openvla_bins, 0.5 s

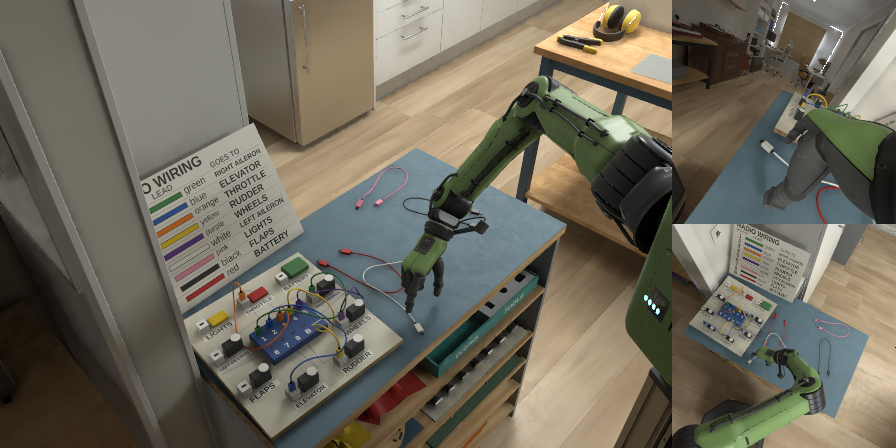R 190 162 1360, 3 90 43, -74 31 -59, 51, tips 16 3 125, 16 94 126, 6 44 74, -10 40 66. Base. Camera 1941, -4 -75 -66

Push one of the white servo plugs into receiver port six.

121 141 118 156 191 117 57 130 144 115 129 111 114 128 128 128 128 128 128 128 128 128
